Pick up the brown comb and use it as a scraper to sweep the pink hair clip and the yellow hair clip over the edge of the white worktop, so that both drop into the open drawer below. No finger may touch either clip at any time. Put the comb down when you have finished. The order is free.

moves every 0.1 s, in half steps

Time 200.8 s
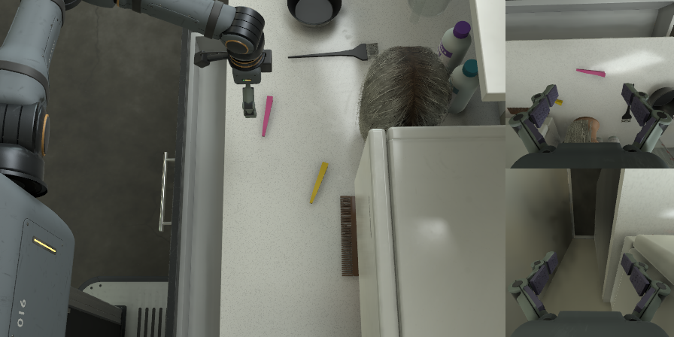C570 R541803226500600500500500600106e459746226 L480792394500600500500500600106e403712409

R497498497 L494496499500500500460
L500500490500502498460
L510506474501504496460
L530516443500510490460
R496498499 L551524415500514482460
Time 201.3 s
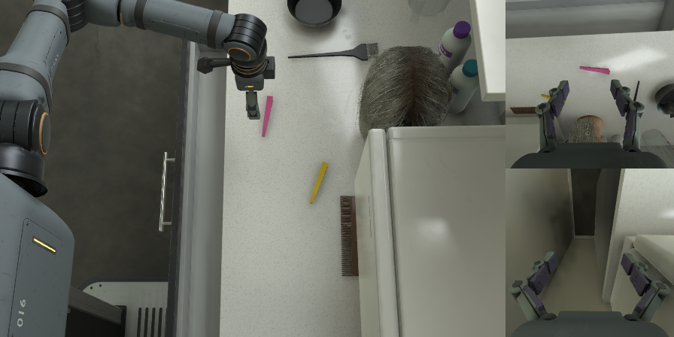C570 R541803226500600500500500600106e459746226 L483793390503600500503500600066e401725406

L569530391499518471460
L578534379499520463460
L581534375496520458460
L581534375494520455471
L580534377493520453500
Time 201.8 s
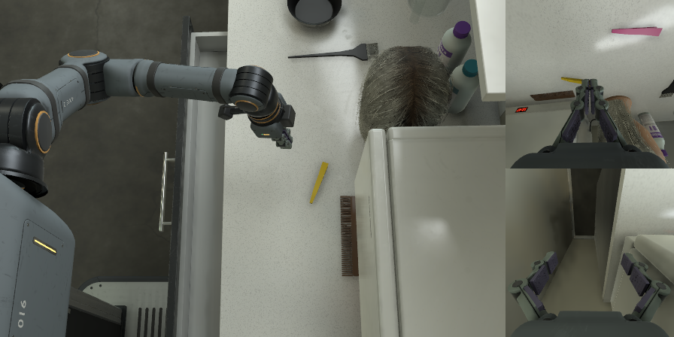C570 R541803226500600500500500600106e459746226 L499801367527596495517501599000e404757385

L578534379492520455500
L579538383492520455500
L579542391492518457500
L580550404491514461500
L577556418490510465500
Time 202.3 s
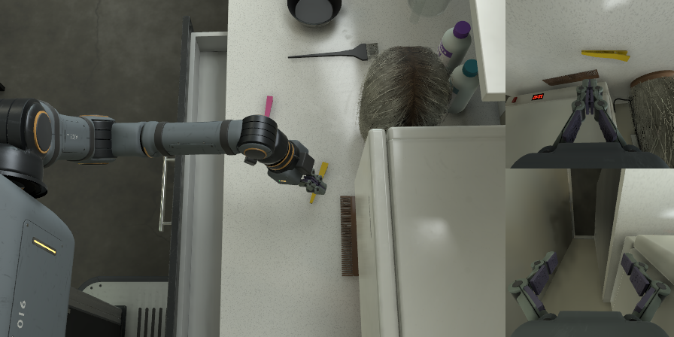C570 R541803226500600500500500600106e459746226 L516810345552584484529500596000e405772360

L571556437490506471500
L556550454493504478500
L537536472
L520520486498500491500
L505508495
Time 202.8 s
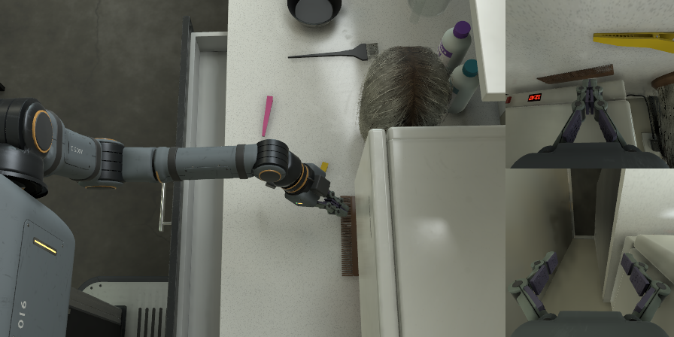C570 R541803226500600500500500600106e459746226 L526818337561577480531500595000e409775348

hold
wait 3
L498498500
hold
L496496501
hold
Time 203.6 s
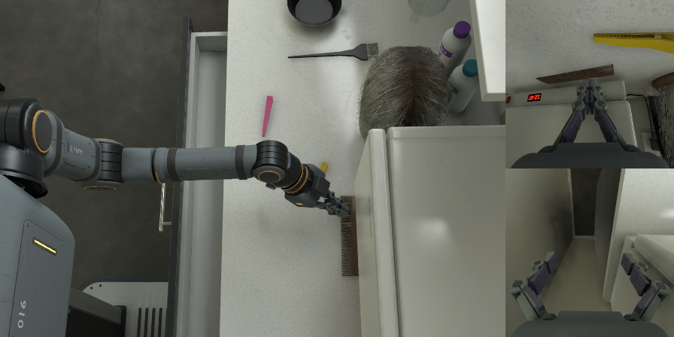C570 R541803226500600500500500600106e459746226 L525819337561576480531500595000e409775348

hold
hold
hold
L500500498
L505502497
L507504496
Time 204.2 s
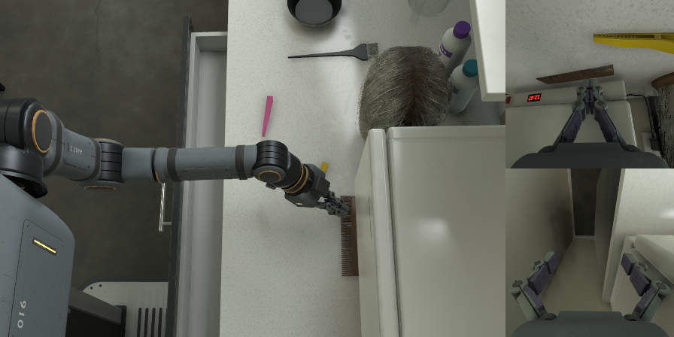C570 R541803226500600500500500600106e459746226 L526819337561576480531500595000e409775348

L510504494
L512504495
L512504495
L509506496
L509506496
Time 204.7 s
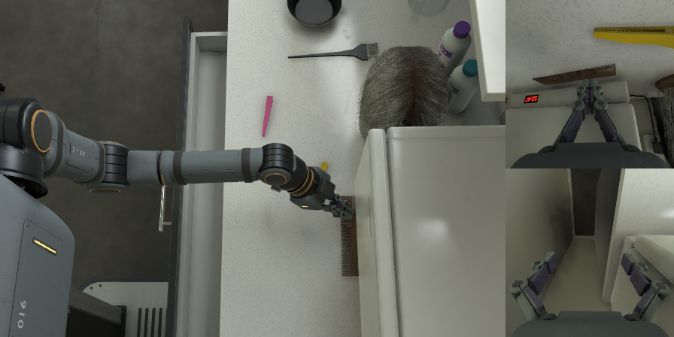C570 R541803226500600500500500600106e459746226 L528820336561577480531500595000e411775346

L509506496
L512504495
L509506496
L505510497
L500512500
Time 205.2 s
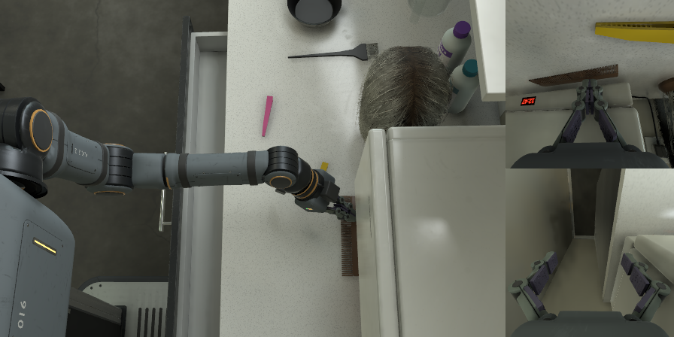C570 R541803226500600500500500600106e459746226 L531822335561576480531500595000e414775345

L498512500
L496512501
L498512500
L498514500
L498498500
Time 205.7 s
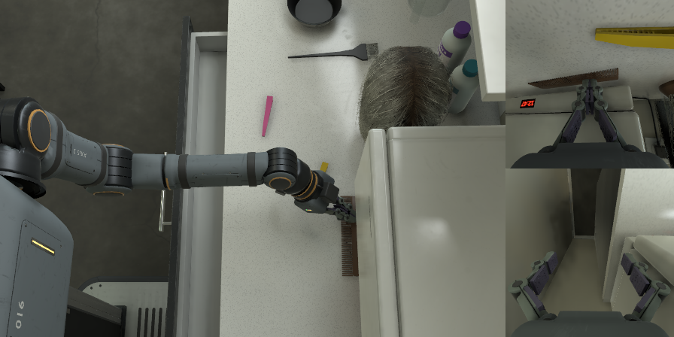C570 R540803226500600500500500600106e459746226 L530824335562576480531500595000e414775345

hold
hold
hold
hold
hold
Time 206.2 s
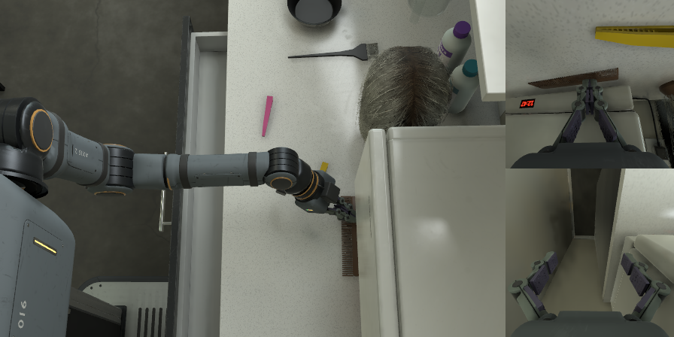C570 R541803226500600500500500600106e459746226 L531824335561576480531500595000e414775345

L496500501
L496502499
L485502494
L470502487
L454502479
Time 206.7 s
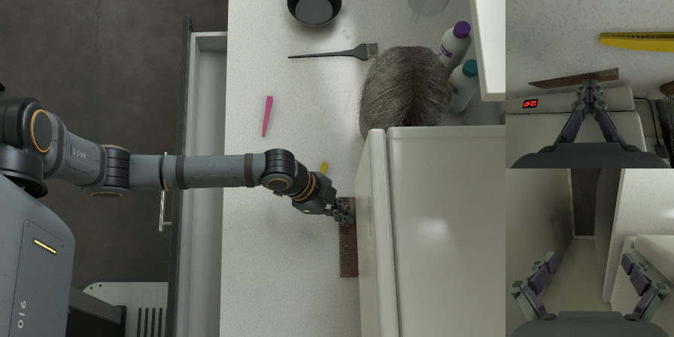C570 R541803226500600500500500600106e459746226 L528824334562576480531500595000e412775345

L441502472
L436502466
L434502466
L436502466
L436502466
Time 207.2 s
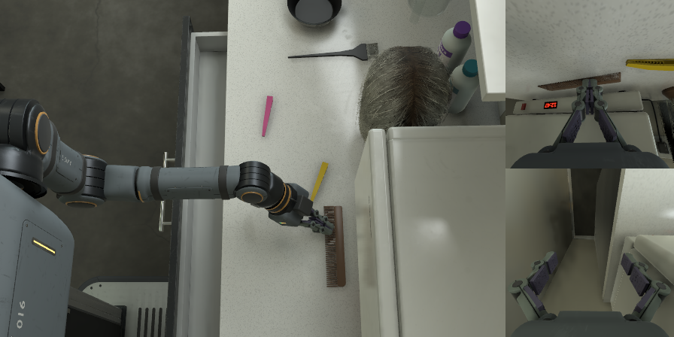C570 R541803226500600500500500600106e459746226 L516824328562576480531500595000e401777340

L441504470
L449502473
L467500484
L481498491
hold
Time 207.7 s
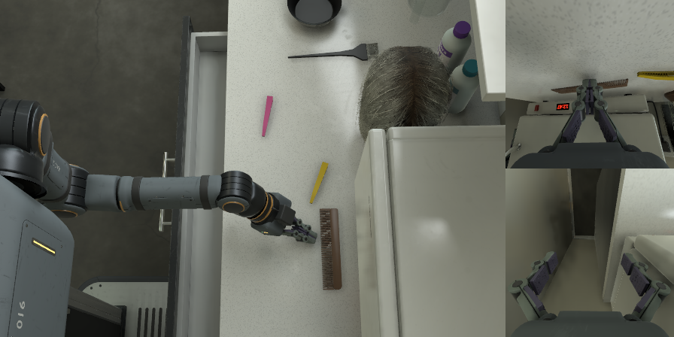C570 R541803226500600500500500600106e459746226 L509824324561576480531500595000e392777336

hold
hold
L498492500503506505500
L500484502504512511500
L505474503507524516500
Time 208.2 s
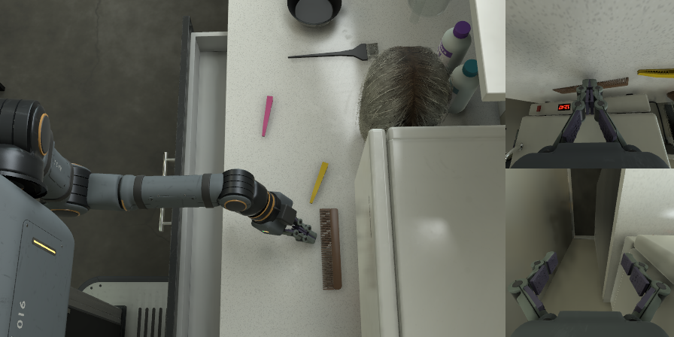C570 R541803226500600500500500600106e459746226 L509823324558579479534500594000e393777336

L509470506507534516540
L510476509508540516540
L508484510508542516540
L507492512508542516540
L505496512511544515540
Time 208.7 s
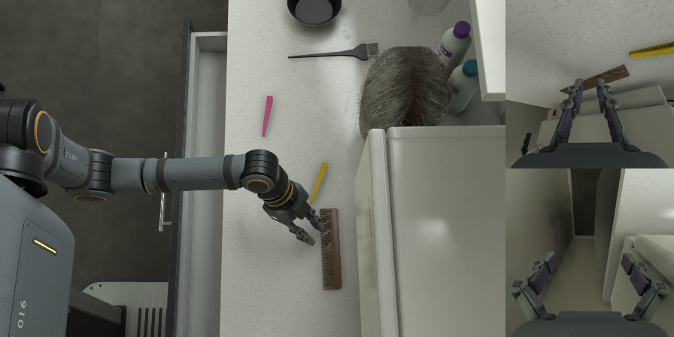C570 R541803226500600500500500600106e459746226 L511820326541586470558500581031e404776343

L507496514511544513536
L507498514511544513500
L507498514513542513500
L507498514513542513500
L507498514516542512500
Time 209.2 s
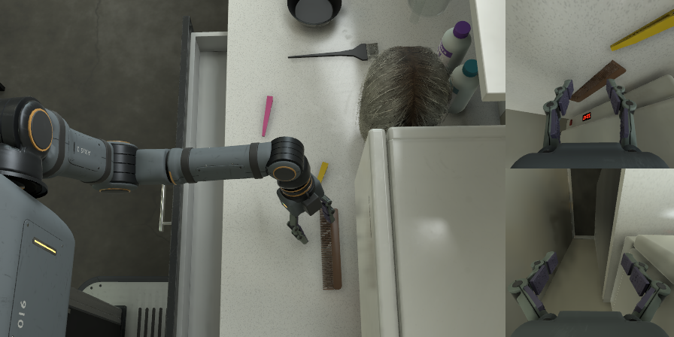C570 R541803226500600500500500600106e459746226 L513820329524592468580500560060e416774346

L507498514516542510500
L507498512517542508500
L507498512515542508500
L507498514513544505500
L509498514509544504500
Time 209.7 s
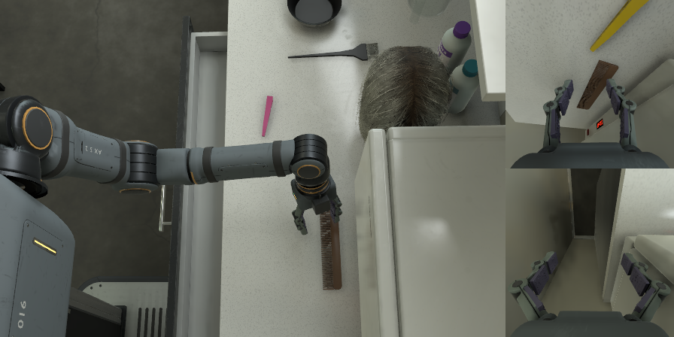C570 R541803226500600500500500600106e459746226 L514820332509596473594500533060e427771345

L511502513506542501500
L516506512502540500500
L516510510500534500500
L515510508500526498500
L509506504500516498500
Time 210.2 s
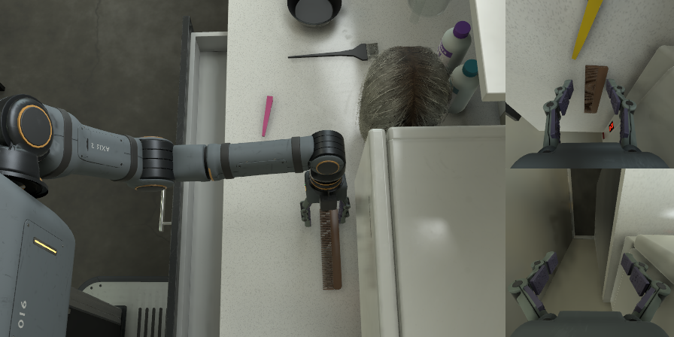C570 R541803226500600500500500600106e459746226 L518822334502596472600501508060e435767345

hold
hold
hold
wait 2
L500500500
L500504498
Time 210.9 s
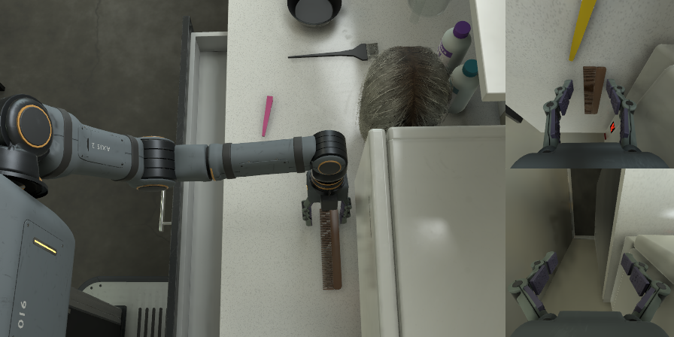C570 R541803226500600500500500600106e459746226 L518822334502596473600500506060e436766345

L503508497
L501512496
L500512498
L498514500
L498512501
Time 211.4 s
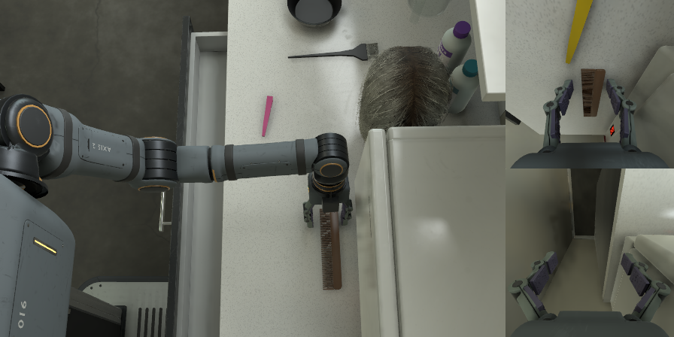C570 R541803226500600500500500600106e459746226 L519825334502596473600500506060e436766344

L498512500
L496498499
hold
hold
L498498500
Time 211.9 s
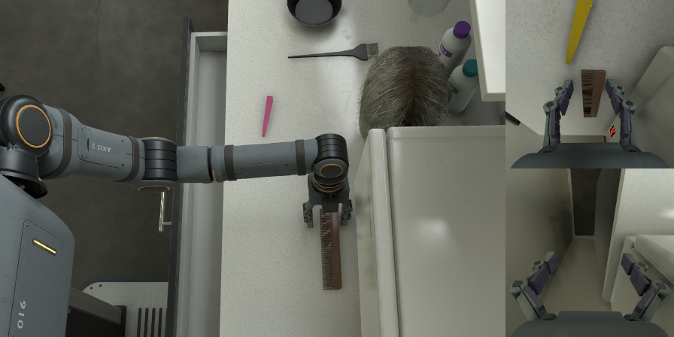C570 R541803226500600500500500600106e459746226 L519825334502596473600500506060e436766344

hold
hold
L498498500500500500460
L498498500500500500490
L498498500500500500460
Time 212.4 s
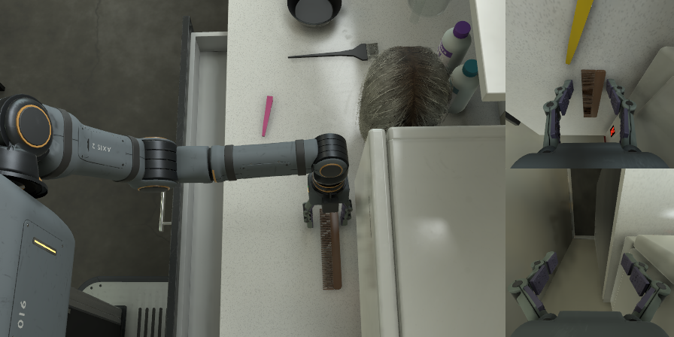C570 R541803226500600500500500600106e459746226 L519825334502596473600500506059e436766344

L498498501500500500460
L496500501500500500460
L496502499500500500460
hold
hold
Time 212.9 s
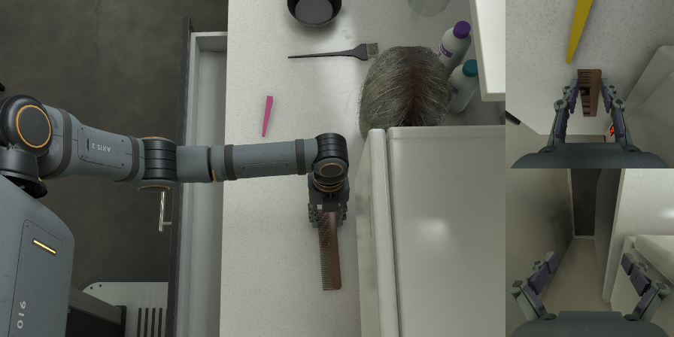C570 R541803226500600500500500600106e459746226 L519824334502596473600500506039e436766344

hold
hold
L498484500
L498462501
L497430505
L492412515500498500500
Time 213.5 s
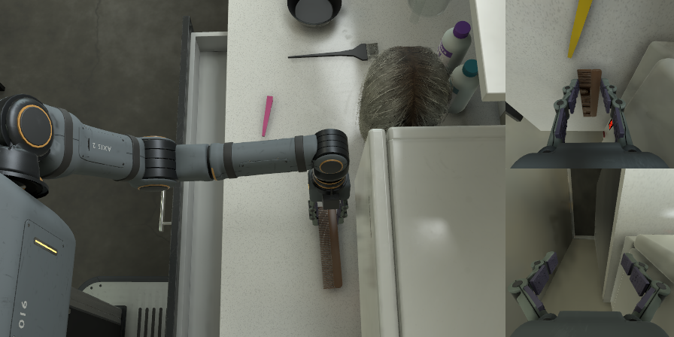C570 R541803226500600500500500600106e459746226 L519818334502596473600500507039e436766345

L485420538500496500500
L476440566500492502500
L467468597500490502500
L462484618500488502500
L457494630500486502500
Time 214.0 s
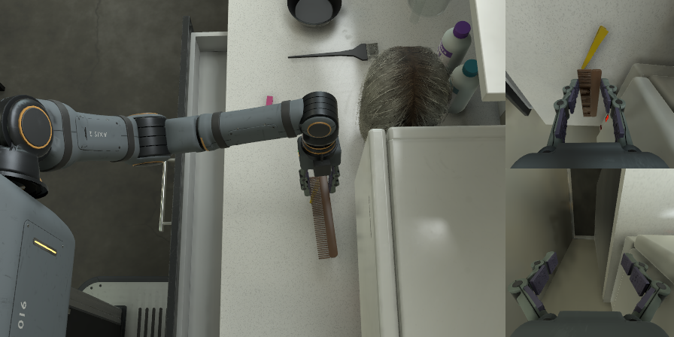C570 R541803226500600500500500600106e459746226 L514809350503596473599500513039e432765357

L456496633500486500500
L456498633500484500500
L456496633500484500500
L456496633500484500500
L456496633500486500500
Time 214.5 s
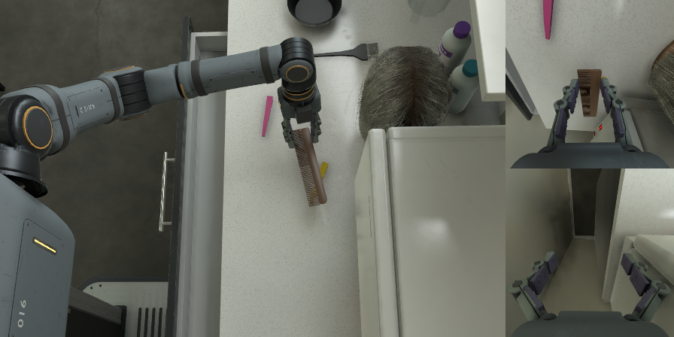C570 R541803226500600500500500600106e459746226 L506809377506596473597501523039e422759377

L456498633500486500500
L457498632502486500500
L457498632502484499500
L457496632502484499500
L455496631502484499500
